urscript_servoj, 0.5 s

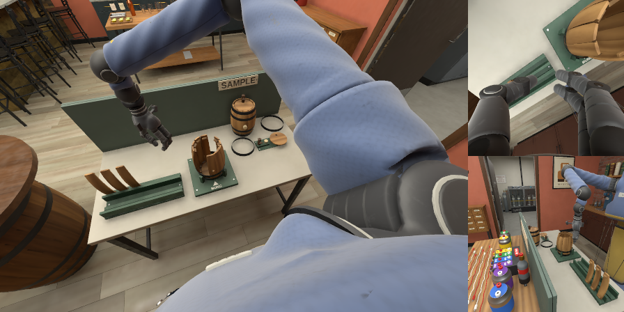R joints 105 15 -117 95 -71 16 -54, 760 -12 298, -7 -7 -99, -74 -66 10, 32, tips 0 -28 176, 15 27 178, -15 26 178. Torso joints 881. Base. Camera 124 -41 890, 54 -31 -79, -50 -87 0
servoj([1.8361, 0.2592, -2.0376, 1.6525, -1.2446, 0.2772, -0.9440])
rq_move(201)
set_thumb([0.000, -0.028, 0.176])
set_index([0.015, 0.027, 0.178])
set_middle([-0.015, 0.026, 0.178])
set_torso([0.881])
set_base([0.000, 0.000, 0.0000])

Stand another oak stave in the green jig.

servoj([1.7622, 0.0855, -1.9837, 1.4152, -1.2414, 0.3810, -0.3524])
set_thumb([0.000, -0.027, 0.176])
set_base([0.000, 0.000, -0.0003])
